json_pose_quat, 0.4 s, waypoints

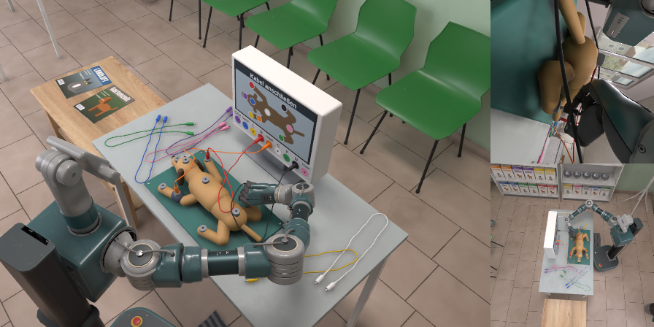R 538 -179 70, 46 78 -43, -84 53 7, 2, tips 17 34 106, 19 57 108, 6 45 62, -11 43 56, -22 42 51. Base. Camera -258 -639 1209, 58 34 -74, 51 -86 0
{"arm": {"position": [0.538, -0.179, 0.070], "rotation": [0.454, -0.391, 0.749, 0.282], "gripper": 0.002, "thumb": [0.017, 0.034, 0.106], "index": [0.019, 0.057, 0.108], "middle": [0.006, 0.045, 0.062], "ring": [-0.011, 0.043, 0.056], "little": [-0.022, 0.042, 0.051]}, "base": [0.000, 0.000, 0.000]}

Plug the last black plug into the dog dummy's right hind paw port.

{"arm": {"position": [0.537, -0.180, 0.066], "rotation": [0.453, -0.391, 0.750, 0.282], "gripper": 0.000, "thumb": [0.018, 0.045, 0.101], "index": [0.021, 0.046, 0.103], "middle": [0.006, 0.045, 0.063], "ring": [-0.011, 0.043, 0.055]}, "base": [0.000, 0.000, 0.001]}
